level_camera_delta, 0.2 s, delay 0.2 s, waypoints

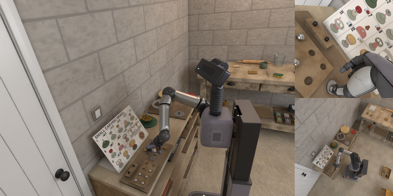R -70 894 877, 0 100 0, -91 0 41, 18, tips 12 18 105, 13 61 106, 5 37 62, -8 34 55. Base. Camera 976, -5 47 88, 99 11 0

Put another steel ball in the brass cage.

R487514442500486500501t500500500i500500500m499501499r500500499 B500500500
